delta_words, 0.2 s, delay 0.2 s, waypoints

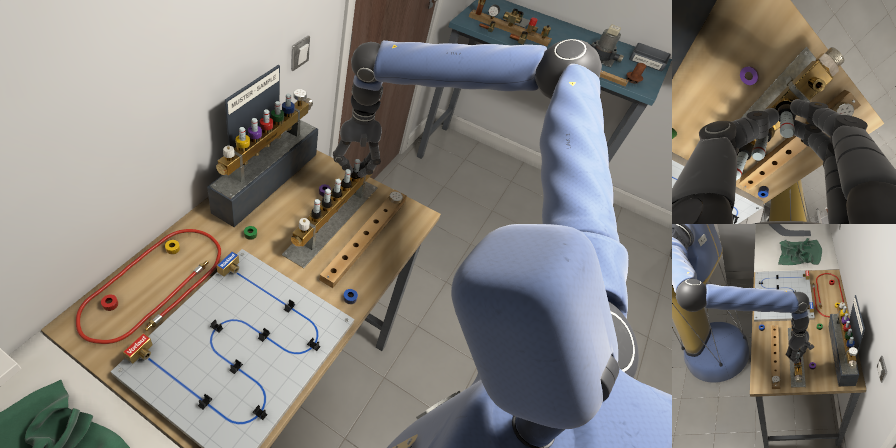R 148 982 1089, 1 100 0, 99 -1 12, 13, tips 0 -18 176, 15 18 178, -15 17 177. Camera 1118, 7 75 66, 100 -9 0

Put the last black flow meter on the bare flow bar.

R left 2 away 2 cw 44 close 12t500522490i500482493m500482493
